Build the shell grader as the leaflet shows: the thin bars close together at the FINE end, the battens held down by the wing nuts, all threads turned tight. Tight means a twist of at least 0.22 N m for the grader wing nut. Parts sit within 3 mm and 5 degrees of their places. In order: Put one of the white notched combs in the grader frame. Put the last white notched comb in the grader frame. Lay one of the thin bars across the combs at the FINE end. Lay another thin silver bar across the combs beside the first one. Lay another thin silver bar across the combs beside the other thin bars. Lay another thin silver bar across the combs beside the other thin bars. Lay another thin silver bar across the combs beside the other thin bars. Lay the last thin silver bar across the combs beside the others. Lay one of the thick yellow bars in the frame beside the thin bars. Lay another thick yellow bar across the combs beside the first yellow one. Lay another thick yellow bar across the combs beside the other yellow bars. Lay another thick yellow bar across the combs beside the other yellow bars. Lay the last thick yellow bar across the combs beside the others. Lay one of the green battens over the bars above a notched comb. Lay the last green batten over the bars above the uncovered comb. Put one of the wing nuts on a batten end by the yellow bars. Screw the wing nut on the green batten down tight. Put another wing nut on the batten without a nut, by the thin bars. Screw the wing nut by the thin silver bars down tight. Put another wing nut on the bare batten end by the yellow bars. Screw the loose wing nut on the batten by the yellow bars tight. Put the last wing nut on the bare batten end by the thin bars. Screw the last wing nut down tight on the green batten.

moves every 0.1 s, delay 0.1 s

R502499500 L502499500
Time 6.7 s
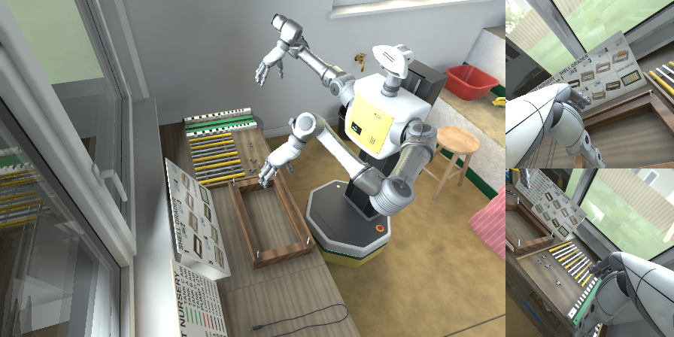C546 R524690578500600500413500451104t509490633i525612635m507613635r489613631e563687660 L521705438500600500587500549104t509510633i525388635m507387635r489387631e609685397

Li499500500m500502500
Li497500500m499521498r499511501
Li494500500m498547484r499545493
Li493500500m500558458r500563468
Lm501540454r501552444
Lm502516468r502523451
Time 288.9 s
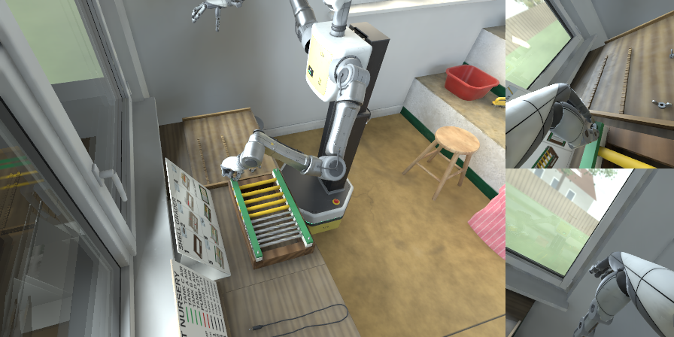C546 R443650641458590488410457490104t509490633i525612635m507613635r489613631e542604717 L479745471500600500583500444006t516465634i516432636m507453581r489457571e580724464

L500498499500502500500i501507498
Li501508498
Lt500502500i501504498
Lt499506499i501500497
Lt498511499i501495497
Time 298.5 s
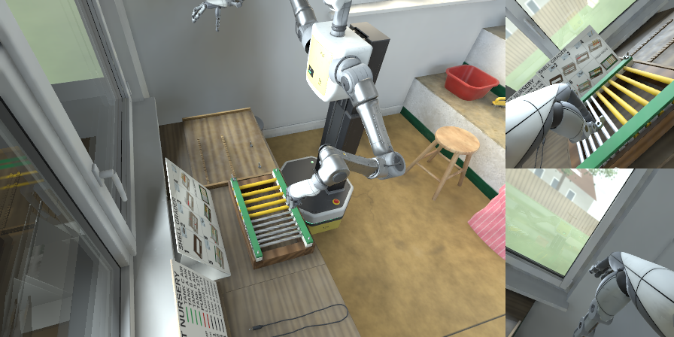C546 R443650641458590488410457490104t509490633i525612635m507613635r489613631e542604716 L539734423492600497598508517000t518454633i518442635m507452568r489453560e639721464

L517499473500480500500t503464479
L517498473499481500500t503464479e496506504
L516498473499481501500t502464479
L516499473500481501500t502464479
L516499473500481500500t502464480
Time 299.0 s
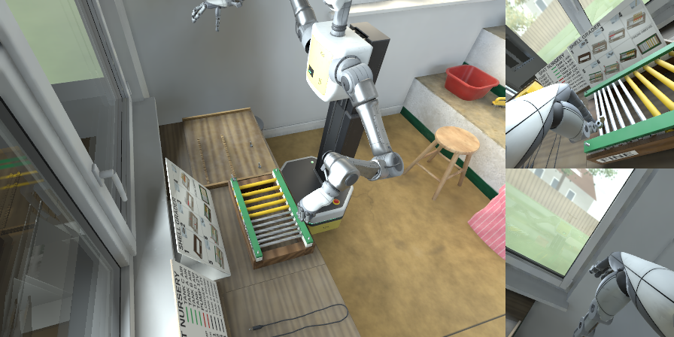C546 R443650641458590488410457490104t509490633i525612635m507613635r489613631e542603716 L548734406492600495584510554000t518454633i518442635m507452568r489453560e638724466

L514502476499484500500t502464480
L511508482499489500500t502464479
L508513488499494500500t502464479
L505514493t502464479
L503510496t502464479
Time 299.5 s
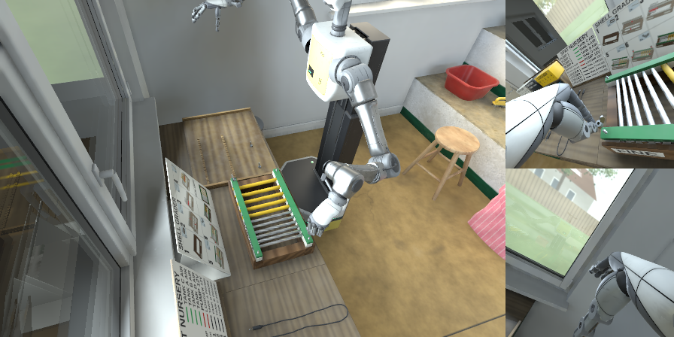C546 R443650641458590488410457490104t509490633i525612635m507613635r489613631e542603716 L554738395493599493570510570000t518454633i518442635m507452568r489453560e637726468

Lt502464480
Lt502464480
Lt502464479
Lt502464479
Lt502464480
Lt502464480
L501499502t502464480
Lt502464480
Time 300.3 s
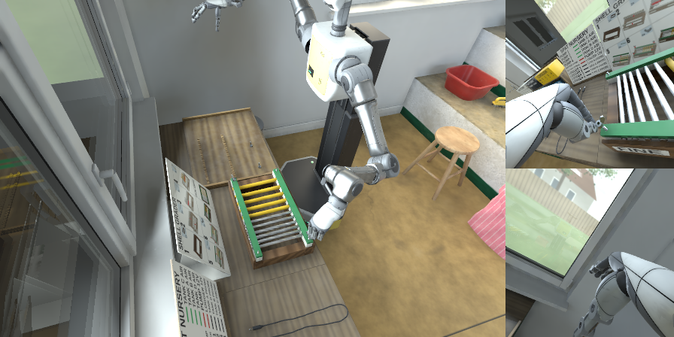C546 R443650641458590488410457490104t509490633i525612635m507613635r489613631e542603716 L554740394493599492571510570000t518454633i518442635m507452568r489453560e637727468

Lt502464480
L500498501t502464480
Lt502464480i509539474
L501499501t502464480
L501501501500500502500t501464480
L501502502499500503500t501464480
L501503502t501464480
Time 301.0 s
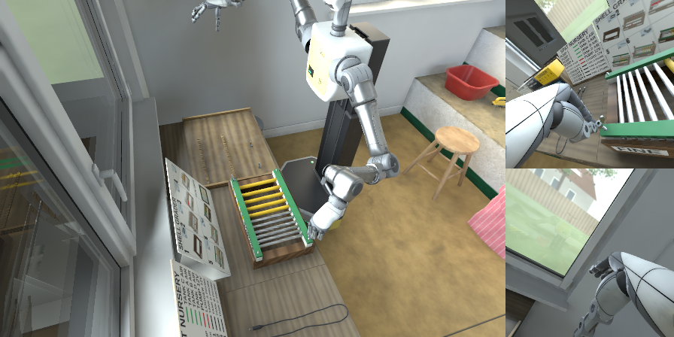C546 R443650641458590488410457490104t509490633i525612635m507613635r489613631e542603716 L554740395491599492570511570000t518454633i518442635m507452568r489453560e638728469

L501502501t501464480
L501502501t501464480
L501502501t501464480
L501501501t501464480
L501500502t501464480
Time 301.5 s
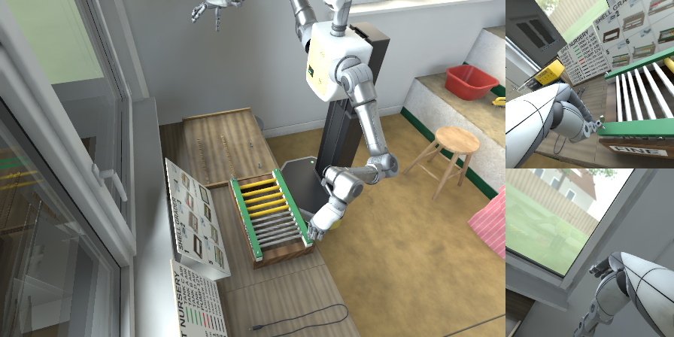C546 R443650641458590488410457490104t509490633i525612635m507613635r489613631e542603716 L554742395490599492570513570000t518454633i518442635m507452568r489453560e638728470

Lt501464480
L501500502t501464480
L501500501t501464480
L500500500t501464480
L500501500t501464480
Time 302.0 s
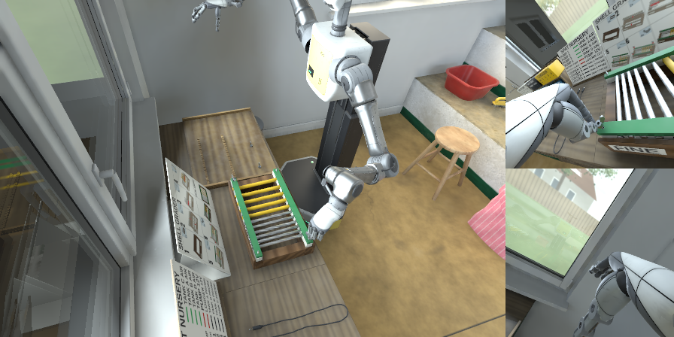C546 R443650641458590488410457490104t509490633i525612635m507613635r489613631e542603716 L554742395490599492570513570000t518454633i518442635m507452568r489453560e638729471

Lt501464480
L501501501t501464480
Lt501464480
Lt501464480
Lt501464480i509540473
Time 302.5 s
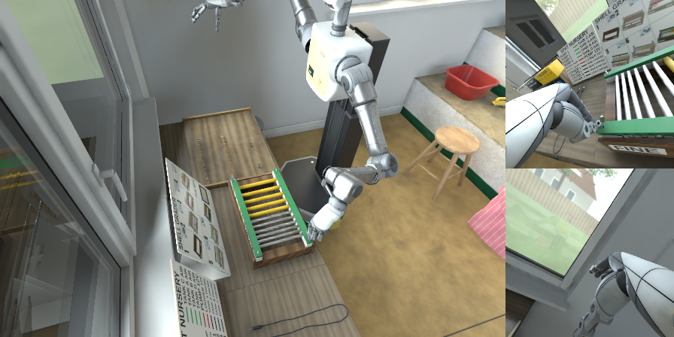C546 R443650641458590488410457490104t509490633i525612635m507613635r489613631e542603716 L554743395490599492570513570000t518454633i518442635m507452568r489453560e638729471

Lt501464480
L501500501t501464480
L501501500t500465480
L501502500t500465480
L500501501t499472487i506532482
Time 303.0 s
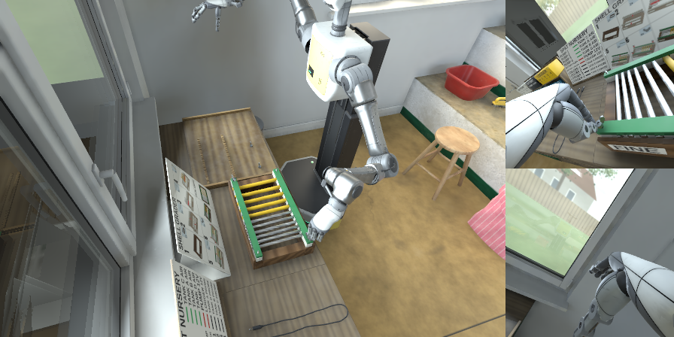C546 R443650641458590488410457490104t509490633i525612635m507613635r489613631e542603716 L554744395490599492570513570000t518454633i518442635m507452568r489453560e638729471

Lt500490497i502511496
Lt500500499i500499500
Lt500500499
Lt500500499i500500499
Lt500501500i500500499
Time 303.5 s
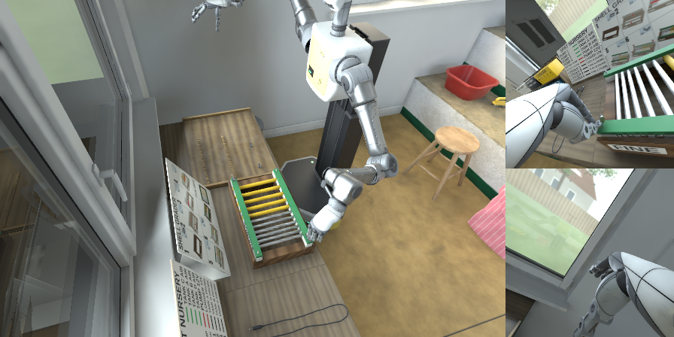C546 R443650641458590488410457490104t509490633i525612635m507613635r489613631e542603716 L554744395490599492570513570000t517457633i518439635m507452568r489453560e638729471

L501499501t500502500i500498500
Lt499507500i499495500m500501503r500501503
Li499494500m500500505r500501506
Lt499505501i499496501m500503506
L500499501t499504501i499497501m500501507r500501506
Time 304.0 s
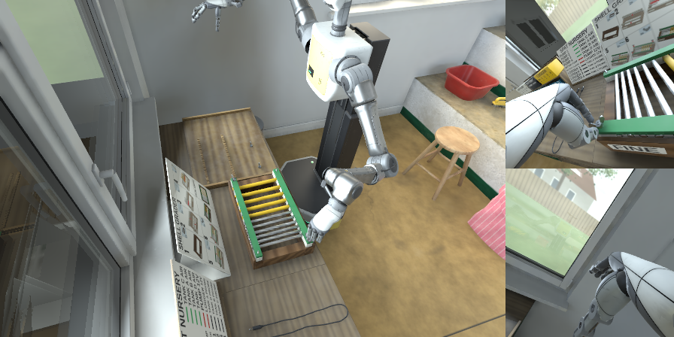C546 R443650641458590488410457490104t509490633i525612635m507613635r489613631e542603716 L554744395490599492570513570004t516464634i517433635m507453573r489455566e638729471

L495499506502498498500m500499504r501502505
L490499512505496495500m500499504
L491498518506495494500t500504500i500497500r500501502
L496498522506495494500t500501500i500500499m500500502
L504498523504495496500t500504500i500497500m500500502
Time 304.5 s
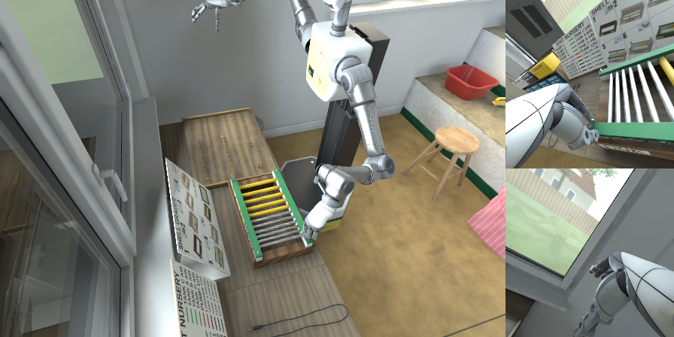C546 R443650641458590488410457490104t509490633i525612635m507613635r489613631e542603716 L551744402498600499566502575012t515468634i516428636m507453579r489457571e634729469

L512498519501496498500t500501500i500502499
L517499511500496500500t499504500i500500499
L518499502501495500500t500501500i500502499
L516499492501495500500t499504500i499496499
L513500485500495500500t500502500i500497500
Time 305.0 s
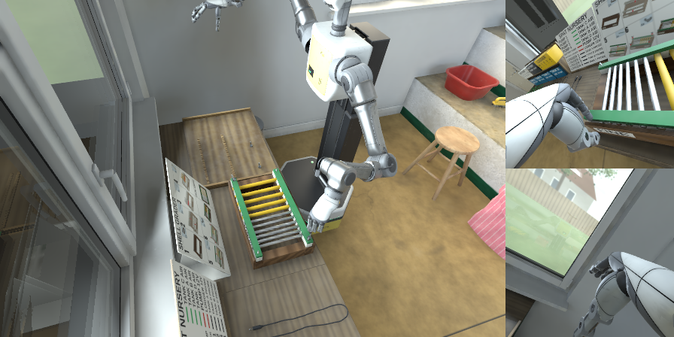C546 R443650642458590488410457490104t509490633i525612635m507613635r489613631e542603716 L558744407500600500560500580013t515471634i517430635m507453580r489457571e638731473

L506501482500496500500t499505500i499490501
L498500482500496500500t499505500i499492501
L491499488500495500500i500496500
L486499496499495500500t500502500
L484499505499495500500i500501500
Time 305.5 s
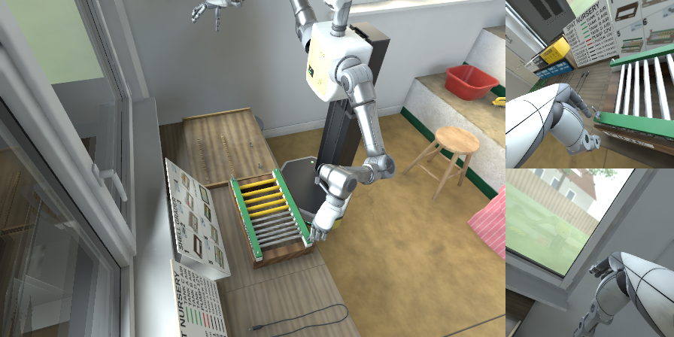C546 R443650641458590488410457490104t509490633i525612635m507613635r489613631e542603716 L557744399500600500552500585024t514477634i516421635m507453580r489457571e633730470

L484498513500495500500
L487498519500496500500
L492499521500496500500
L499500520500496500500i502505500
L506499517500496500500i502507500
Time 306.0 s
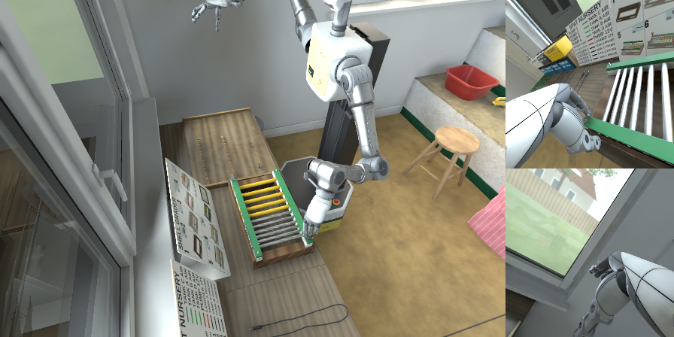C546 R443650641458590488410457490104t509490633i525612635m507613635r489613631e542603716 L551744407500600500544500590026t514477634i516417636m507453580r489457571e629734472

L513499509500496500500i501508499
L517499500500495500500i500506499
L517500490501495500500
L514500484501495499500
L508500481500495499500i499497501
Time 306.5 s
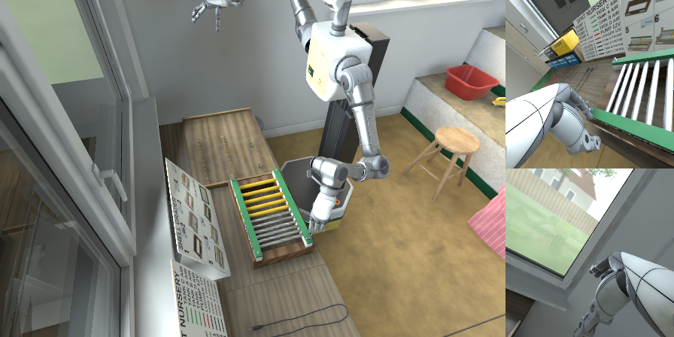C546 R443650642458590488410457490104t509490633i525612635m507613635r489613631e542603717 L558744406499600500538500593021t514478634i518427635m507453580r489457571e632735475

L500500482500495500500i498496501
L492500487500495500500i498494501
L486500494499495500500i498493501
L482500503499495500500i499492501
L481500510500496500500i500493500
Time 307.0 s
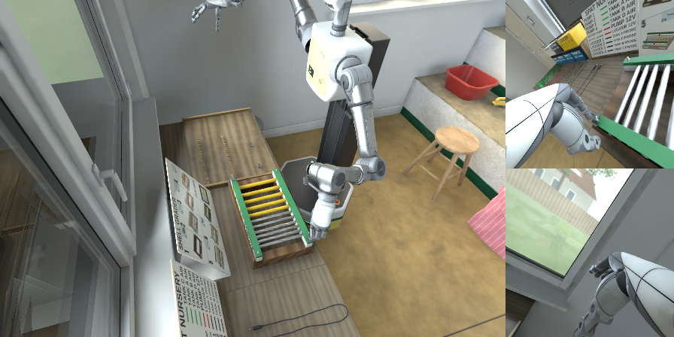C546 R443650641458590488410457490104t509490633i525612635m507613635r489613631e542603716 L555744400500600500529500596022t514477634i515425635m507453580r489457571e626733471

L484499516500496500500i500495500
L488499520500496500500i501499500
L497499520500496500500i502504500
L505499516500496500500i502507500
L513499509500496500500i502509499
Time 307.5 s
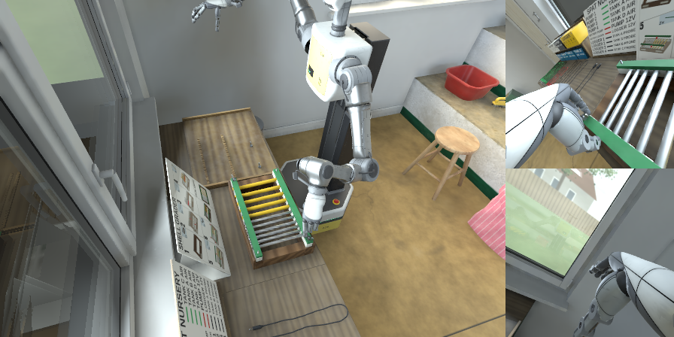C546 R443650641458590488410457490104t509490633i525612635m507613635r489613631e542603716 L550744408500600500520500598028t514478634i516414636m507453580r489457571e621737474

L518499501500495500500i501510499
L518499493501495500500i500509499
L515500487501495500500
L509500483500495500500
L502500483500495500500
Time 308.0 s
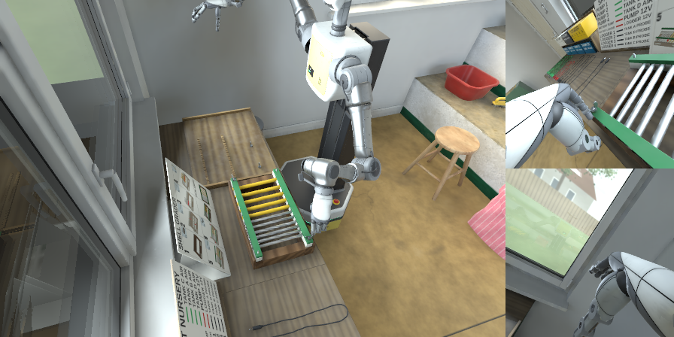C546 R443650642458590488410457490104t509490633i525612635m507613635r489613631e542603717 L557744404500600500512500599021t514478634i517428634m507453580r489457571e623737474

L493500487500495500500i498495501
L485500492500495500500i498493501
L480500500499495500500i499492501
L479500508499496500500i499492501e482501497
L482500514500496500500i500493501e485503500
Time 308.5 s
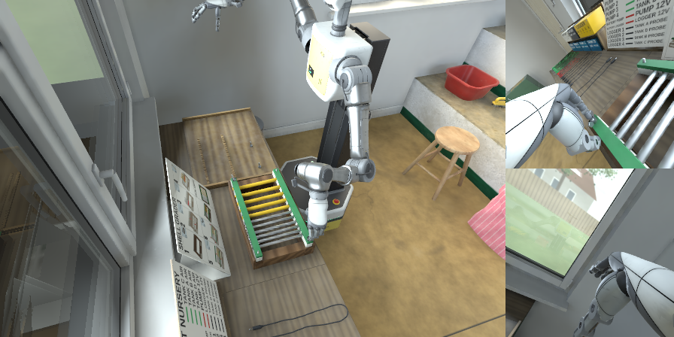C546 R443650641458590488410457490104t509490633i525612635m507613635r489613631e542603716 L551744402500600500502500600024t514477634i515422635m507453580r489457571e615736472

L485500517500496501500i501496500e487504504
L494500517500496500500
L504499516500496500500i502508499
L514499510501496500500i501509499
L519499503501496500500i501510499
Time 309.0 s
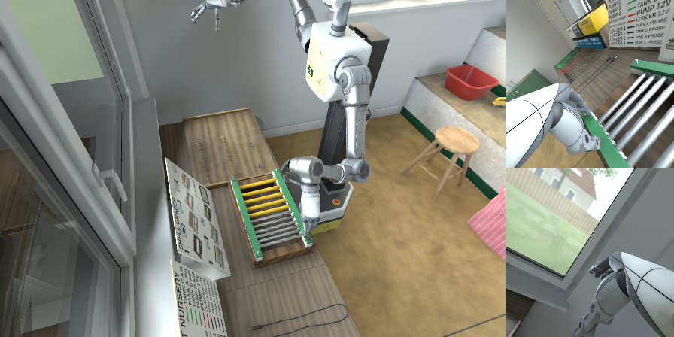C546 R443650641458590488410457490104t509490633i525612635m507613635r489613631e542603717 L549745409500600500494500600026t514478634i517417635m507453580r489457571e613739475

L520499494500495500500i500508500
L517500488500495500500i499504500
L510500484500495500500
L502500484500495500500i498496501
L493500487500495500500i498494501
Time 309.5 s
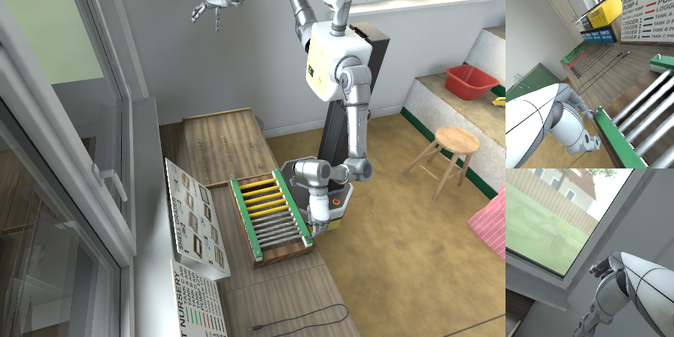C546 R443650642458590488410457490104t509490633i525612635m507613635r489613631e542603717 L556744404500600500487500599020t514477634i517428634m507453580r489457571e614738474

L485500491500495500500i499493501
L480500498500495500500i499493501
L478500505500496500500i500493501
L480500511499496500500
L486500514500496500500e488503503
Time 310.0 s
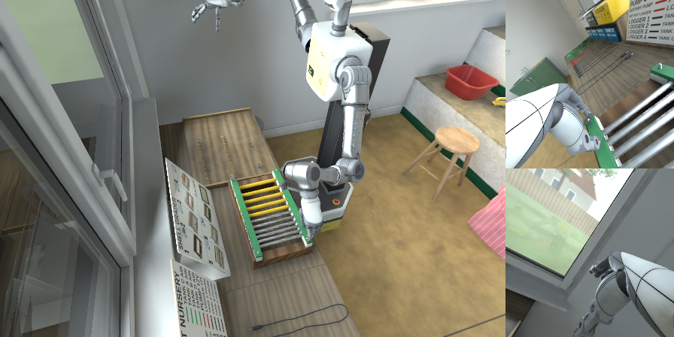C546 R443650641458590488410457490104t509490633i525612635m507613635r489613631e542603716 L547745403500600500476500597028t514477634i515414636m507453580r489457571e603737473

L496500516500496500500i502505499e496504504
L506499515500496500500i502508499
L514498510500496500500i501509499
L517498503500496500500t500498500i500503500
L513495500501497500500t501495500i499502500
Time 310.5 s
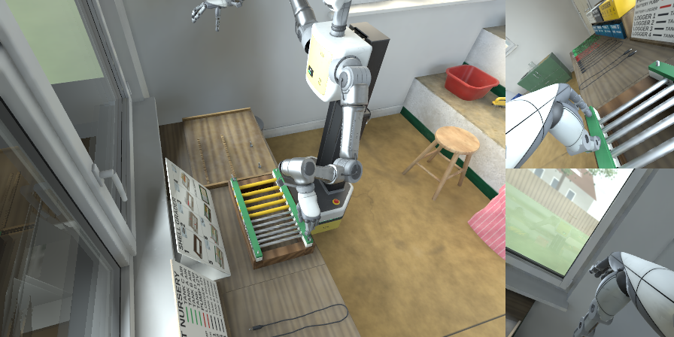C546 R443650641458590488410457490104t509490633i525612635m507613635r489613631e542604717 L549745408500600499469501595024t514477634i518422635m507453580r489457571e604739475

L507492499t502492500i499503500
L503490493500499500500t502490500i499506500
L503491486t501491500i499508500
L503494481t500497500i500510500
L503496480t500497500i500504500
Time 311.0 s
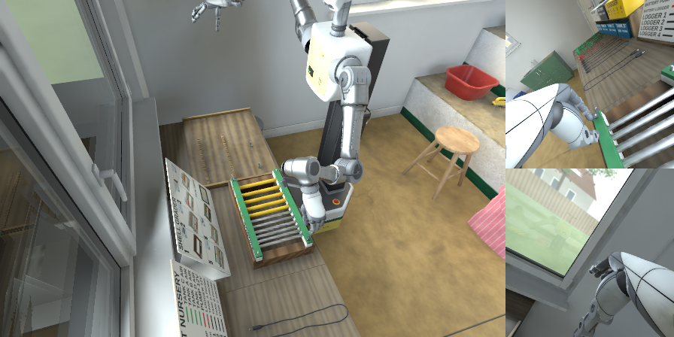C546 R443650641458590488410457490104t509490633i525612635m507613635r489613631e542604717 L551741403500600500468500595007t516466634i516431635m507453580r489457571e603736472

L503497483t500500499i500501500
L503497488t501490497i501508497m500500499r500500499
L502498495t500499500i500501500m499500500r500500501
Lt500496499i501505499r501500500
Lt501485494i503516494m500500497r500499498
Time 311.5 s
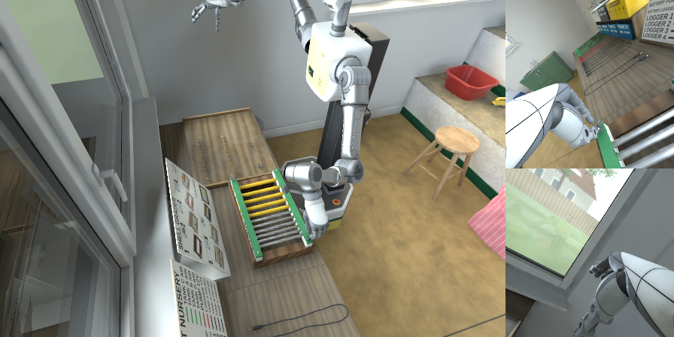C546 R443650641458590488410457490104t509490633i525612635m507613635r489613631e542604717 L552740397500600500468500595000t517461633i517436635m506453580r489457571e603734469

Lt499503501i499498501m500500501r500500501
Lt499500500i499499500m500500501r499500500
L501500500500502500500t499504502i499495502m500500497r500500497
L501500500500505500500t499505501i499496501m500500501r500500501
L501500500500509500500t499505502i499495502m500500501r500500502
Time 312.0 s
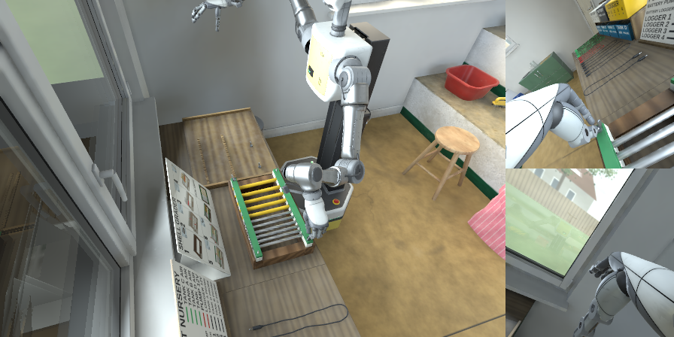C546 R443650641458590488410457490104t509490633i525612635m507613635r489613631e542604717 L552740397500600500471500596000t517461633i517438634m507453578r489456569e604734469

L501501500500512500500e515499500
L501504500500511501500
L502506500500508501500
L501508500
L500509500500504500500
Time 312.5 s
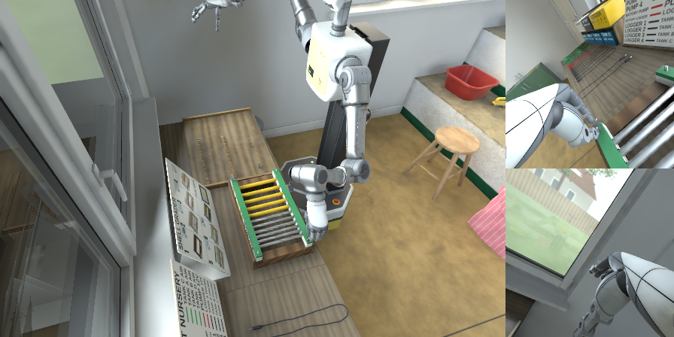C546 R443650641458590488410457490104t509490633i525612635m507613635r489613631e542603717 L552743397500600500486500599004t516464635i517435636m507453580r489456572e610735470

L500506501500517500500
L501501501500531500500
L502498501499538501500
L502498501500540501500
L502498500500541501500
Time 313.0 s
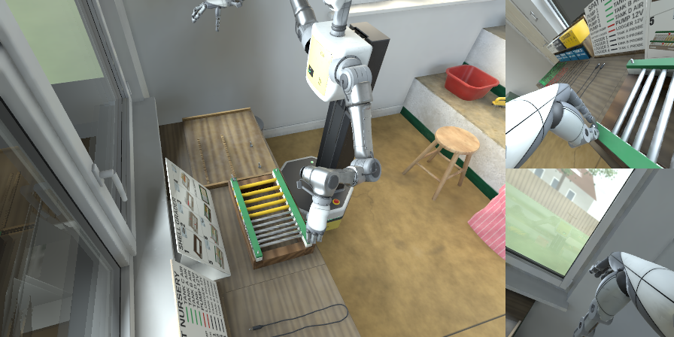C546 R443650641458590488410457490104t509490633i525612635m507613635r489613631e542604717 L552745397501600500538499592004t516464635i517434636m507453580r489456572e624732469

L501499500500541501500i500501499
L501499501500541501500t500500499i500502499
L502498501500541501500
L501498500501541502500
L501498500501539501500
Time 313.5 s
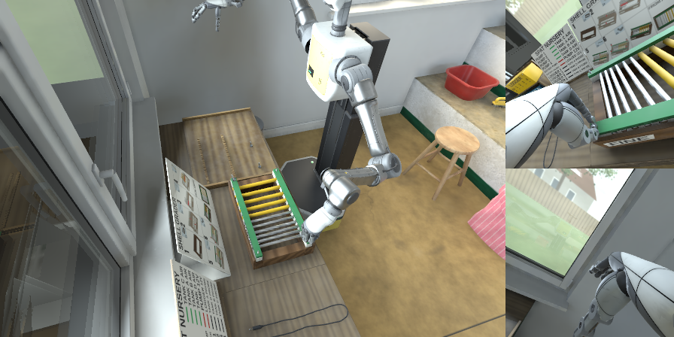C546 R443650641458590488410457490104t509490633i525612635m507613635r489613631e542603716 L552745397501600500591499542005t516465634i517434635m507453580r489456572e637719462

L501498500500529501500t500495499i501505499r500500499
L501497501500518501500t501488497i502511497m500500497r500500497
L501497501500509501500t502482494i503517494
Lt501487496i502513495m500500496r500500497
Lt499498500i500504499m500500497r500500497
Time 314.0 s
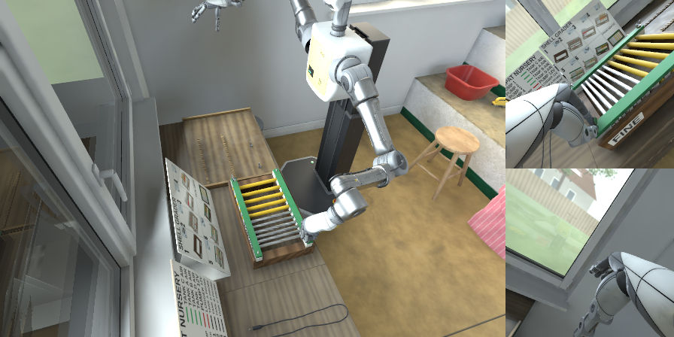C546 R443650641458590488410457490104t509490633i525612635m507613635r489613631e542603716 L552745397500600500599500512000t518456632i518442633m507453577r489456569e637713457

Lt499503501i500499500m500500497r500500497
Lt499503501i500498501
Lt500500499i500500499m500500501r500500501
Lt500498499r500500502
Lt500499499
Li500499500
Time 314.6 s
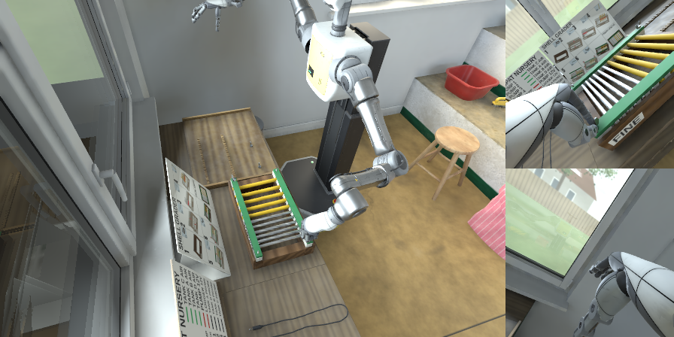C546 R443650641458590488410457490104t509490633i525612635m507613635r489613631e542603716 L552745397500600500599500512000t517457632i518441633m507453576r489456568e637713457

Lt500501500
Lt500503500i500497500
Lt498509501i499491501m500500501r500500501
Lt497515502i498483502m500500502r500500502
Lt497515502i498484502m500500502r500500503
Lt498511501i499490501m500500502
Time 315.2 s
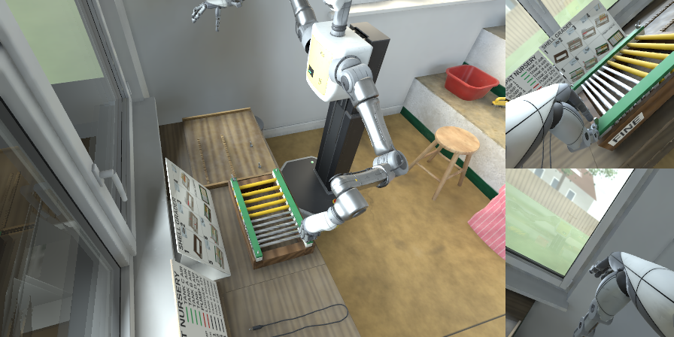C546 R443650641458590488410457490104t509490633i525612635m507613635r489613631e542603716 L552745397500600500599500512017t515472634i516425635m507453578r489456570e637713457

Lm500500502
hold
hold
Lt500501500
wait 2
L501499501500485500500
L501499501500472500500t500499500i500502500
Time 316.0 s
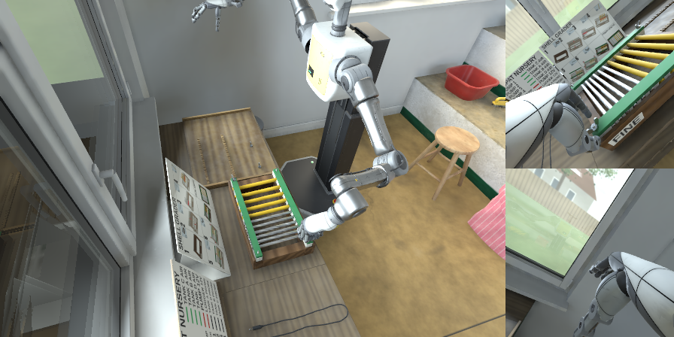C546 R443650641458590488410457490104t509490633i525612635m507613635r489613631e542603716 L552745397500600500599500512024t514477634i516421635m507453580r489456571e637713457

L501499502500478500500t501495500i500505500
Lt501492500i500508500
Lt501490500i500510500
L500499500t500496501i500503500
Lt501491498i502511497m500500499r500500499
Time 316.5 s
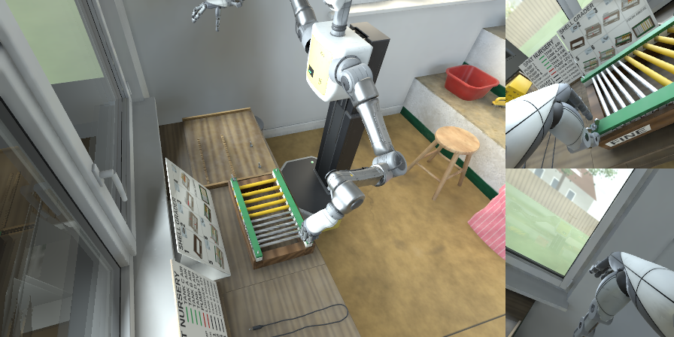C546 R443650641458590488410457490104t509490633i525612635m507613635r489613631e542603716 L552745397500600500592500539013t515470634i516429636m507453580r489456571e638717461

Lt500501500i500502500m500500501r500500501
Lt500499500i500503500
Lt500500501i499499501
Lt500497499i500503499
Lt502481493i503519493m500500497r500500497
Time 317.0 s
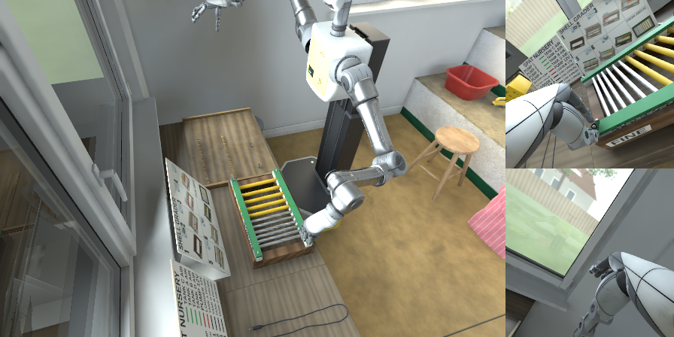C546 R443650641458590488410457490104t509490633i525612635m507613635r489613631e542603716 L552745397500600500592500538006t516466634i517434635m507453580r489456572e638717461

Lt500500501i500499501m499500500r501500500
Lt499496499i500502499m500500499r500500499
Lt498503501i499496501m500500499r500500499
L501499501500503500500t499504501i499495501m500500501r500500501
L501499501500518500500e497491492
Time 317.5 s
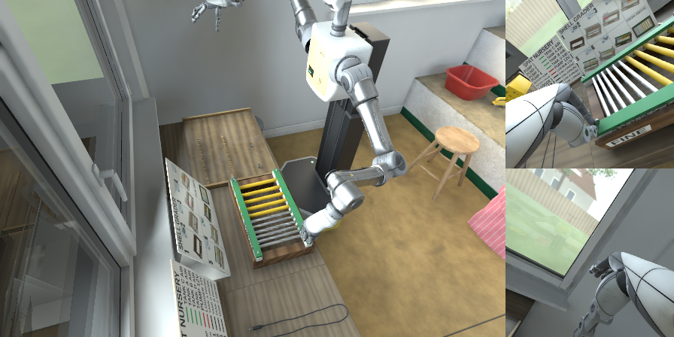C546 R443650641458590488410457490104t509490633i525612635m507613635r489613631e542603716 L552745397500600500593500538000t517459632i518440633m507452579r489456570e638717461

L501499501500534500500i499496502
L500499500500542500500
L501498500500543500500
L500498501501543501500
L500497501501542501500
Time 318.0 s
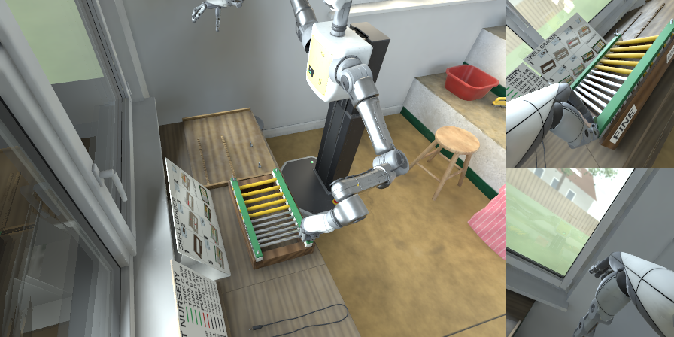C546 R443650641458590488410457490104t509490633i525612635m507613635r489613631e542603716 L552745397500600499597499475004t516464634i517435636m507452581r489456572e630705451

L501497501500532500500
L501497501500520500500
L501497501500509500500
Li500501499
hold
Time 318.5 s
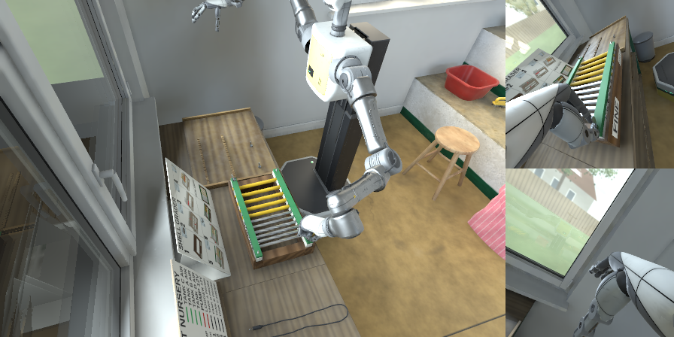C546 R443650641458590488410457490104t509490633i525612635m507613635r489613631e542603716 L552745397500600500579500438005t516465634i517434636m507452581r489456572e622701447

hold
Lt500502500i500499499
Lt499506500i500495499
Lt498510500i499490500
Lt498514500i500487500
Lt499509500i500491501
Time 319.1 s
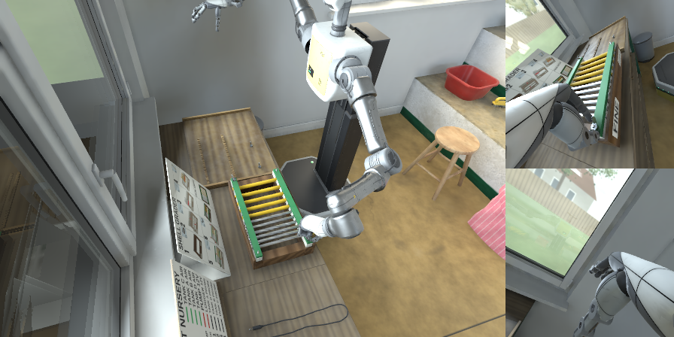C546 R443650641458590488410457490104t509490633i525612635m507613635r489613631e542603716 L552745397500600500579500438016t515472634i516427635m507452581r489456572e622700447

Lt500504500
hold
Lt500499500
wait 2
L500499501500485500500
L500499501500472500500t500498500i499502500
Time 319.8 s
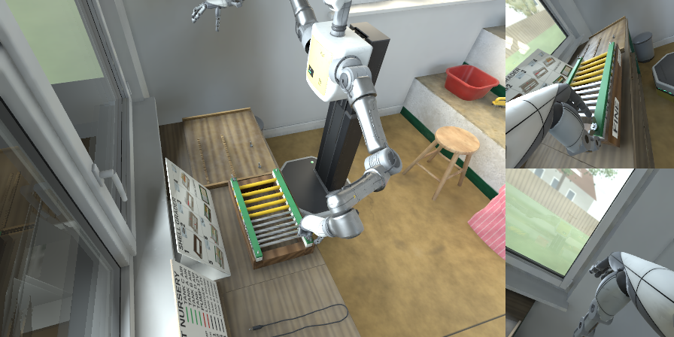C546 R443650641458590488410457490104t509490633i525612635m507613635r489613631e542603716 L552745396500600500583500445025t514478634i517420636m507452581r489456572e624701447

L502499502500478500500t501495500i500505500
Lt502492500i500509500
L500499501t502490500i500511500
Lt501496500i500506500
Lt501490498i501511497m500500498r500500498
